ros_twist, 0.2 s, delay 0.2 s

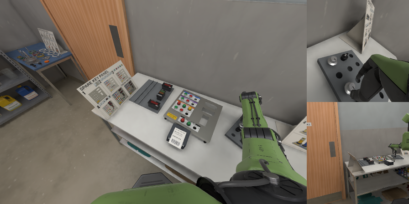R 409 -674 85, 0 0 -100, -55 -83 0, 18, tips 15 24 124, 15 70 126, 6 43 74, -10 40 66. Base. Camera 127 -9 702, 64 -7 -76, -10 -99 0

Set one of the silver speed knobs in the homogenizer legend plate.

twist: {linear: {x: 0.001, y: 0.000, z: -0.006}, angular: {x: 0.00, y: 0.00, z: 0.00}}
gripper: {position: 0.018}
thumb: {thumb_x: 0.000, thumb_y: 0.000, thumb_z: 0.000}
index: {index_x: 0.000, index_y: 0.000, index_z: 0.000}
middle: {middle_x: 0.000, middle_y: 0.000, middle_z: 0.000}
ring: {ring_x: 0.000, ring_y: 0.000, ring_z: 0.000}
cmd_vel: {linear: {x: 0.000, y: 0.000}, angular: {z: 0.00}}
